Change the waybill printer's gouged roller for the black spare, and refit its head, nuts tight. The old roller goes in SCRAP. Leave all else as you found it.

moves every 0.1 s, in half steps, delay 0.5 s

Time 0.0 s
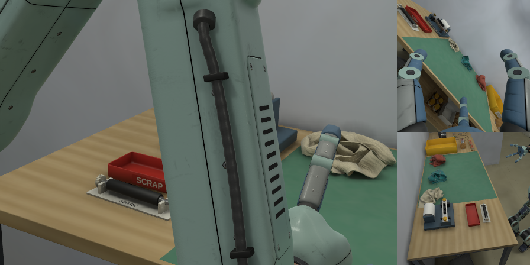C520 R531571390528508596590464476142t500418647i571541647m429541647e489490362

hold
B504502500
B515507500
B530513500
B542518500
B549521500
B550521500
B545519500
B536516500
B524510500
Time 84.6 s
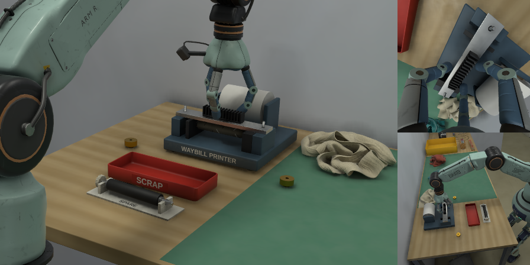C520 R518603579500600500548500588052t500466647i529517647m471517647e477518506

Rt500504501i496498500m504498500
Rt500504501i495497500m504498500
Rt500505501m504498500
Rt500506500i495497500m505497500
Rt500507499i495497499m505497499
Rt500508498i495497498
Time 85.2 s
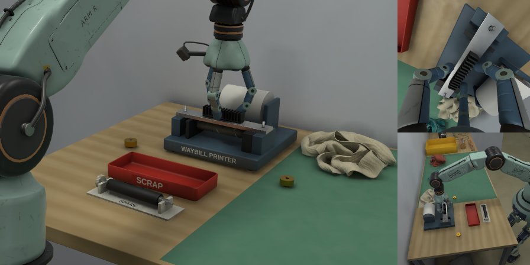C520 R518603579500600500548500588045t500470648i527516648m473515647e477518506

Rt500508498i494496497
Rt500508498i494495498m502499500
Rt500509497m503497499
R500496500t500510497i497494499m504496499
R500486500t500511496i498493498m505495498
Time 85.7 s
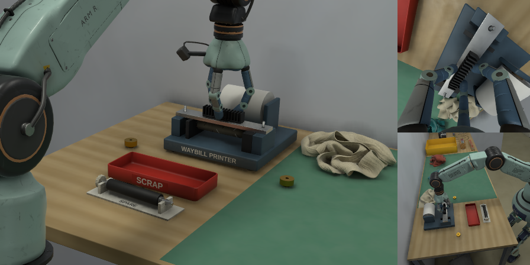C520 R518603579500600500548500588030t500479649i521512648m479512647e477518506

R500474500t500512495i498492498m505494498
R500466500t500513494m504493497
R500464500
R496458493
R491460482
R477490458
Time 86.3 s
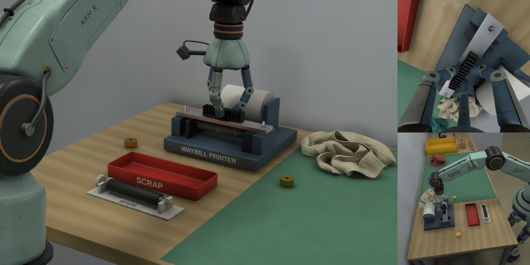C520 R517602579500600500548500588024t500482649i517512647m482512647e477517506

R466528438
R463552433
R466566436
R471574447
R477576454
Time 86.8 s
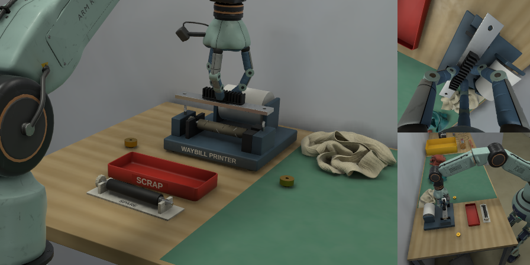C520 R516592576500600500548500588024t500483648i518512647m483512647e474509501

R485564473
R493550487
R499534496
R500524498
R500512500
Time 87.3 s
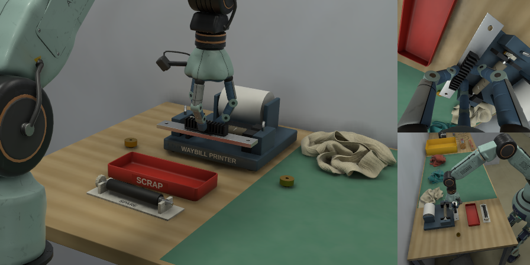C520 R508607561500600500548500588024t500483648i518512647m483512647e470502496

hold
hold
hold
Rt500506497i499496499m502496499
Rt500500501i499500500m501500500
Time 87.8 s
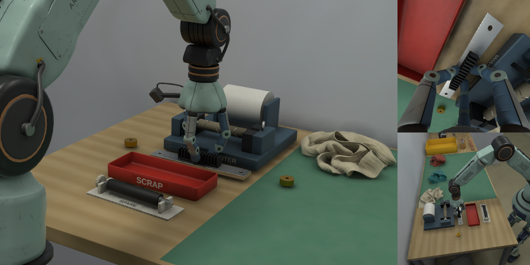C520 R506620557500600500548500588024t500483648i518512647m483512647e471505498

Rt500498500i502501500m498501500
R500500500t500496500i504502500m496502500
Rt500487498i510504500m490504500
Rt500481497i517508499m483508499
Rt500486498i511505500m488505500
Rt500494499i504502500m495502500
hold
